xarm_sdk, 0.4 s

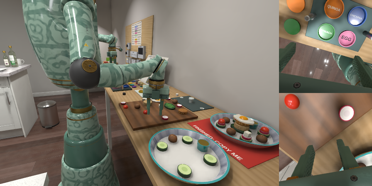R 291 -374 72, 0 0 -100, 84 -55 0, 44. L 307 353 191, 0 0 -100, 0 -100 0, 110. Base. Camera -33 -863 357, 42 85 -32, 90 -44 2
right.set_servo_cartesian([290.7, -374.2, 72.2, -179.9, 0.2, 56.9])
right.set_gripper_position(337)
left.set_servo_cartesian([307.1, 352.7, 191.5, -180.0, -0.1, 0.0])
left.set_gripper_position(850)
base.move(0.0, 0.0, 0.0)

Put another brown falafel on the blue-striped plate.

right.set_servo_cartesian([289.6, -248.0, 72.8, -179.7, 0.0, 53.2])
left.set_servo_cartesian([307.3, 352.8, 191.6, -180.0, -0.1, 0.0])
base.move(-0.1, 0.2, 0.0)
